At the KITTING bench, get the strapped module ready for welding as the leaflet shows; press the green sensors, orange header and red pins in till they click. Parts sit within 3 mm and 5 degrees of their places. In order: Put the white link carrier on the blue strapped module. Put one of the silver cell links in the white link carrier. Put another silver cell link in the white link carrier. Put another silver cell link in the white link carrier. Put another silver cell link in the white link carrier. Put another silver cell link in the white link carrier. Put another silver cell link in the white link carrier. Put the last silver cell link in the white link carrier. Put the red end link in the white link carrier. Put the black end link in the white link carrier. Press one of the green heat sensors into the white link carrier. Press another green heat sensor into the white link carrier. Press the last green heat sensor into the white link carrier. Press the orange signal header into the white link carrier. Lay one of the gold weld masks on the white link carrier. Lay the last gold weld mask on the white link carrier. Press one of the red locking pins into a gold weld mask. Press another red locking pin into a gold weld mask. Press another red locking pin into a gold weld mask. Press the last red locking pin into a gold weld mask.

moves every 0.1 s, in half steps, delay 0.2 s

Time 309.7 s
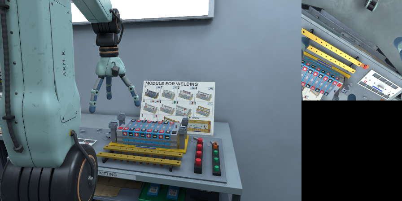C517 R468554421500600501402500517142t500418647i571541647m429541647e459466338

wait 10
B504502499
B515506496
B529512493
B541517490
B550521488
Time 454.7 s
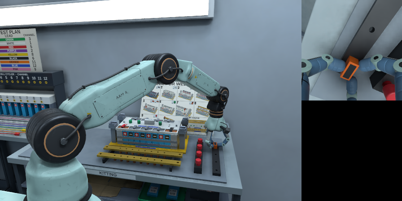C517 R572628476500600500403500524024t500481633i517510633m482511633e506529430

Rt500512493i485490489m514492489
Rt500516490i481488484m519489484
Rt500512494i490492492m514491490
Ri495492495m513491490
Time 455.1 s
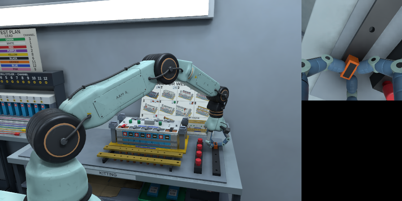C517 R572628476500600500403500524018t500481631i512508630m485509631e506529430

Rt500513492i497491496m514489488
Rt500515490i495490495m516488486
R498498498i494489494m516487485
R498486498t500515489i495489494
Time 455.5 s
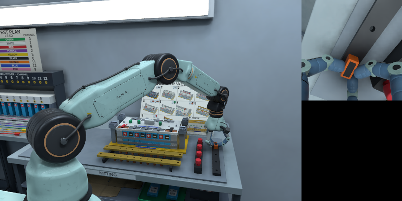C517 R572628476500600500403500524015t500481632i506509628m486509631e506529430

R498470498
R489442502t500514490i498490495m515488486
R476420507t500511492i502491499m511489490
R456412517498502500500t500512492
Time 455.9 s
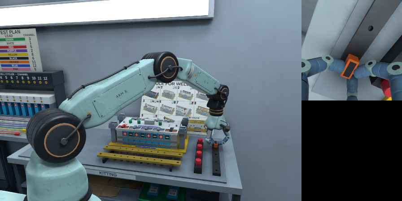C517 R571625476500600500403500524015t500481632i506508628m486509632e506527430

R436414523498504502500i502491499m510490490
R420426530498504502500t500514491i500491498m511489489
R411438535496504501500t500516489i498490497m513488487
R402454537496504501500t500517487i497489495m515487485
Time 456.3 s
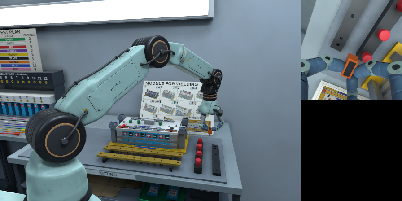C517 R562607479500600500403501526015t500480632i507508629m487508631e498514429

R398464538498506502500t500518487
R396478538498506502500i498489496
R398492538495506503500t500515489i500490498m513487487
R411518535t500514490i502491499m511488488
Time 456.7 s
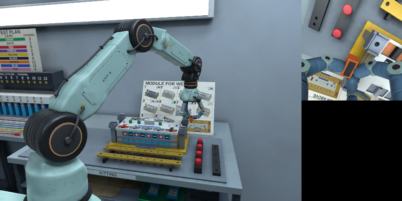C517 R542596487500600498404501529015t500480632i507508629m487508631e485502430

R424538529498504502500i505492501m509489490
R454542517
R484532507t500514489
R498518502t500512491i498490496m506494495
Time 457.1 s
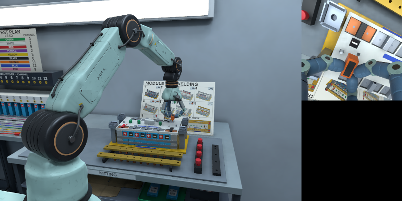C517 R522599495499600495406501533015t500480632i508508629m487508631e476499434

Rt500508494i490489490m502500500
R500500500t500511494i485487488m504499501
Ri484487488
Ri483487486
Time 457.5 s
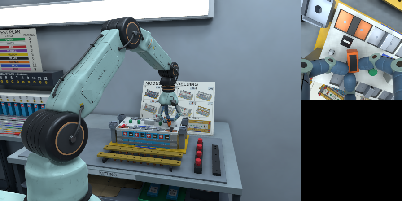C517 R520603496499600495406501533012t500486628i518508635m492501625e476501435

R502494500500506502500i481486484m504498498
R504488503500514502500
R507490506499530506500i479485482m505498498
R507496506496544507500
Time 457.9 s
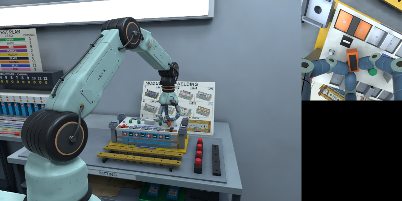C517 R520603496498600495406500535011t500487630i518508635m492502628e476501435

R509500506494550509500t500511492i477484479m506498498
R509504508494548509500t500513491i475483476m507497496
R509506508496536507500i475483475m508497496
R505508503497522504500
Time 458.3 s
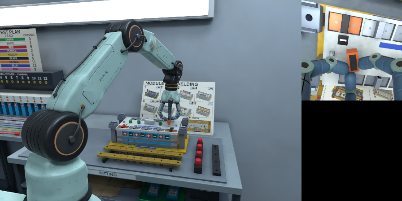C517 R521602497492599494420497560011t500486630i518508635m493502628e479504436

R502504500
R500502500500502500500t500512491m507498496
R500500500
hold
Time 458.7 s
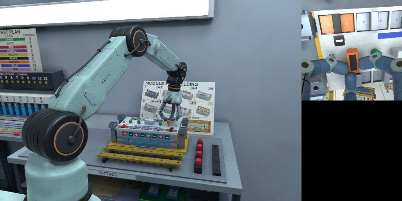C517 R522603498487599494433496574011t500486630i518508635m493502629e481507438

Rt500512492i475483474m507499497
R500504500503504495500
R502508498506508489500
R500510498504506491500i475483473m507500498
R500510500
